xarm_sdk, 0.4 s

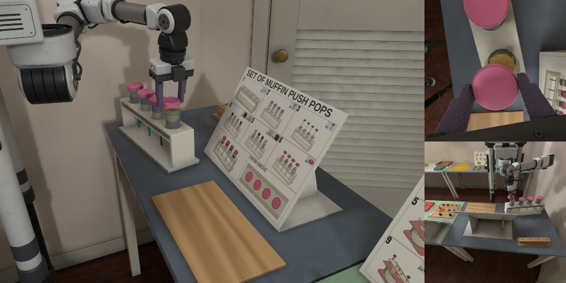R 537 41 206, -2 18 -98, 100 9 0, 56. Base. Camera 187 -840 550, 43 78 -45, 88 -48 0
arm.set_servo_cartesian([537.4, 41.3, 206.2, -179.8, -10.7, 95.3])
arm.set_gripper_position(430)
base.move(0.0, 0.0, 0.0)

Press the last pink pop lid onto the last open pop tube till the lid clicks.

arm.set_servo_cartesian([548.5, 57.9, 200.3, -179.9, -11.0, 96.2])
arm.set_gripper_position(357)
base.move(-0.1, -0.1, 0.0)
